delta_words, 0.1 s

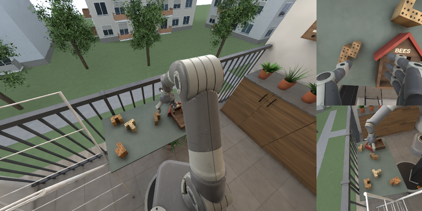R 64 677 548, 1 100 0, 88 -1 47, 97, tips 0 -61 176, 30 59 178, 0 59 178, -30 59 178. Base. Camera 806, 0 76 65, 100 0 0

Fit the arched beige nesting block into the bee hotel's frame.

R left 60 near 9 tipaway 0 open 1t500499500i500500500m500500500r500500500 B500500500
